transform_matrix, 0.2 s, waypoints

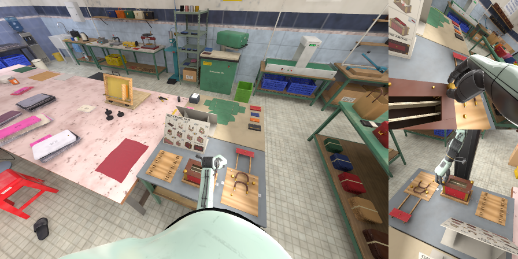R 584 65 157, 1 0 -100, 91 -41 0, 16, tips 19 39 149, 31 73 150, 8 74 149, -13 52 68. Base. Head 23 46. Camera 104 32 1011, 64 27 -72, 39 -92 0
matrix: 0.411 0.911 0.006 0.584 0.911 -0.411 0.004 0.065 0.006 0.004 -1.000 0.157; gripper: 0.016; thumb: 0.019 0.039 0.149; index: 0.031 0.073 0.150; middle: 0.008 0.074 0.149; ring: -0.013 0.052 0.068
base: 0.000 0.000 0.000
head: 0.401 0.798

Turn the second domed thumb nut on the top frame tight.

matrix: 0.840 0.543 -0.003 0.584 0.543 -0.840 0.000 0.065 -0.002 -0.002 -1.000 0.157; gripper: 0.002; thumb: 0.021 0.051 0.145; index: 0.030 0.067 0.148; middle: 0.008 0.069 0.147
base: -0.001 0.000 0.000
head: 0.392 0.798
